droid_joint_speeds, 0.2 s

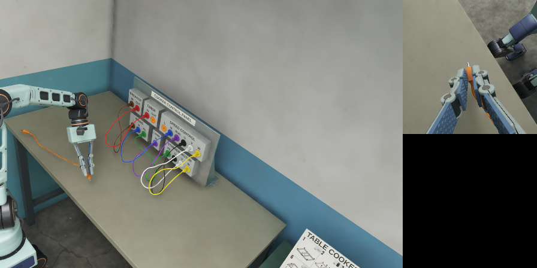R joints -67 19 -50 105 -14 81 125, 386 38 98, -15 -53 -83, -97 26 1, 10. Torso joints 150. Base. Camera -176 -845 1072, 68 47 -57, 66 -72 20

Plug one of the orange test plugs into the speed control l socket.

[0.04, -0.41, 0.04, 0.06, -0.15, -0.26, -0.53, 1.00, 0.000, 0.000, 0.000, 0.00]
